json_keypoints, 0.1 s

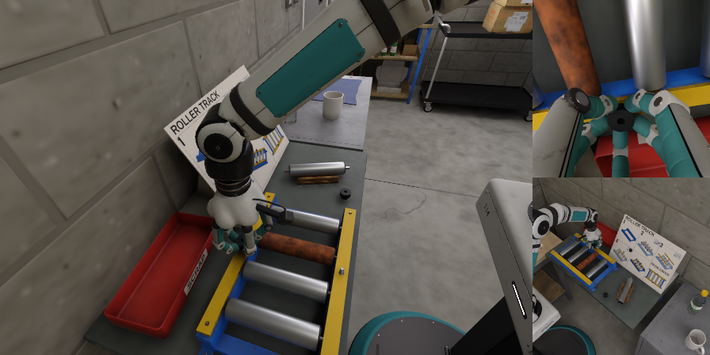R 607 123 80, 0 0 -100, 90 43 0, 24, tips 0 -20 146, 18 -6 147, 11 17 146, -13 16 146, -19 -6 146. Base. Camera 425 426 527, 29 -72 -63, -94 -34 -5
{"arm": {"points": [606.9, 123.0, 200.5, 587.0, 113.0, 80.5, 626.7, 132.2, 80.4], "thumb": [0.0, -19.7, 146.1], "index": [18.3, -5.8, 146.6], "middle": [10.9, 16.9, 146.3], "ring": [-12.6, 15.8, 146.0], "little": [-19.3, -6.4, 146.0]}, "base": [0.0, 0.0, 0.000]}

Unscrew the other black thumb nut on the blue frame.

{"arm": {"points": [607.3, 123.7, 201.2, 598.4, 111.7, 81.2, 616.2, 134.7, 81.1], "thumb": [0.0, -7.5, 139.5], "index": [-0.3, -0.2, 136.0], "middle": [1.0, 0.6, 136.4], "ring": [-1.3, 2.5, 136.4], "little": [-2.4, -0.7, 136.3]}, "base": [0.0, 0.1, 0.000]}
